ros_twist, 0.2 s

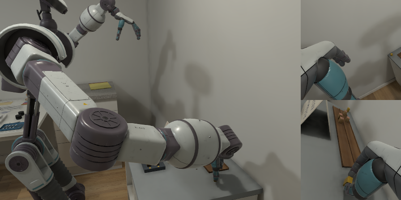R 708 -372 38, 1 3 -100, 51 86 3, 6, tips 21 39 153, 24 77 155, 9 54 92. L 480 462 584, 0 0 -100, -100 0 0, 119, tips 21 14 152, 30 -130 154, 6 -130 154. Base. Camera 278 -1091 619, 20 93 -30, 97 -22 -3

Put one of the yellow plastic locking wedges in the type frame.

right_twist: {linear: {x: -0.001, y: -0.002, z: -0.003}, angular: {x: 0.00, y: 0.00, z: 0.00}}
right_gripper: {position: 0.002}
right_thumb: {thumb_x: 0.001, thumb_y: 0.008, thumb_z: 0.000}
right_index: {index_x: 0.000, index_y: -0.018, index_z: 0.001}
right_middle: {middle_x: 0.000, middle_y: 0.000, middle_z: 0.000}
left_twist: {linear: {x: 0.000, y: 0.000, z: 0.000}, angular: {x: 0.00, y: 0.00, z: 0.00}}
left_gripper: {position: 0.119}
left_thumb: {thumb_x: 0.000, thumb_y: 0.000, thumb_z: 0.000}
left_index: {index_x: 0.000, index_y: 0.000, index_z: 0.000}
left_middle: {middle_x: 0.000, middle_y: 0.000, middle_z: 0.000}
cmd_vel: {linear: {x: 0.000, y: 0.000}, angular: {z: 0.00}}
